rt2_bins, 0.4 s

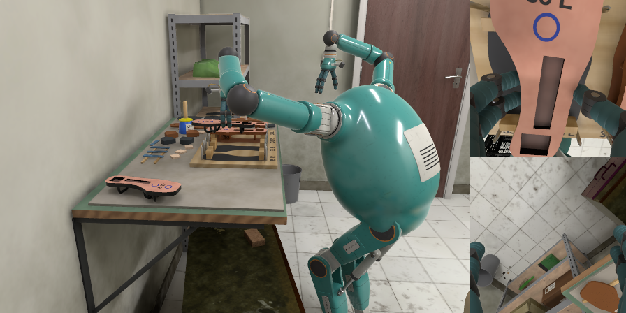R 372 -279 192, 0 0 -100, 0 100 0, 126, tips 0 -75 146, 12 74 147, -12 74 147. L 372 386 142, 1 3 -100, 65 -76 -2, 49, tips 0 33 145, 12 -34 146, -12 -33 146. Base. Camera -618 1293 466, 69 -65 -33, -69 -72 -1

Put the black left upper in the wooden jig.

0 128 128 128 128 128 128 0 128 128 128 128 128 128 128 128 128 126 86 101 129 126 152 186 128 128 128 128 128 128 128 128 128 128 128 128
